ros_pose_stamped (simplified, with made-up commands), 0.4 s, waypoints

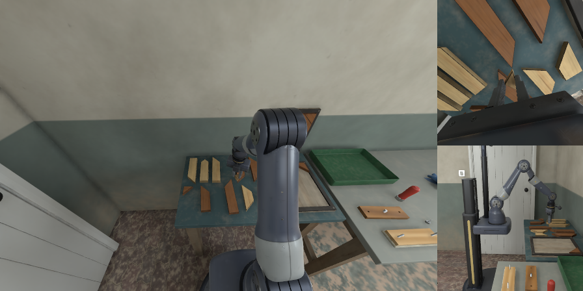R 514 29 83, -1 0 -100, -42 -91 0, 23. Base. Camera 25 150 733, 75 -3 -66, -4 -100 0
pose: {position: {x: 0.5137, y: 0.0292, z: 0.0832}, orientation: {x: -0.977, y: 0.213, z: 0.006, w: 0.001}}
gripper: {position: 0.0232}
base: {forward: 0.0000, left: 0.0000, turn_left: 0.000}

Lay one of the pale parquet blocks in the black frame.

pose: {position: {x: 0.5891, y: -0.1206, z: 0.0824}, orientation: {x: -0.944, y: 0.331, z: 0.004, w: -0.002}}
gripper: {position: 0.0112}
base: {forward: -0.0001, left: 0.0000, turn_left: 0.000}
